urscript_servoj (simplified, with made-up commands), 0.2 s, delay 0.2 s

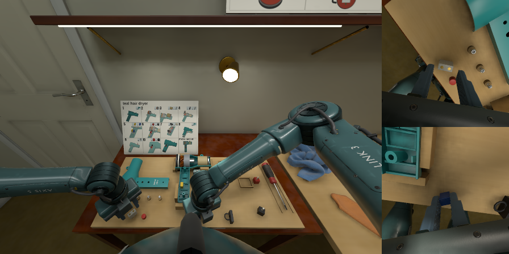R joints 90 14 -122 120 -107 62 88, 280 -33 765, 0 0 -100, 37 -93 0, 18. L joints 76 62 -106 134 -115 75 -56, 289 217 789, 0 0 -100, 73 -69 0, 40. Torso joints 353. Base. Head 0 38. Camera 116 0 1294, 79 0 -61, 0 -100 0
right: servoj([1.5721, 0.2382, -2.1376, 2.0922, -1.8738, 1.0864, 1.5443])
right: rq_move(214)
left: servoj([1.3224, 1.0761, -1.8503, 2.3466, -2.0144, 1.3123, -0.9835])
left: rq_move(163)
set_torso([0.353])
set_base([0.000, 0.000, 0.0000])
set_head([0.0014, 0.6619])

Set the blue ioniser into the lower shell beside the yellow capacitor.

right: servoj([1.5802, 0.2410, -2.1309, 2.0994, -1.8647, 1.0913, 1.5435])
right: rq_move(255)
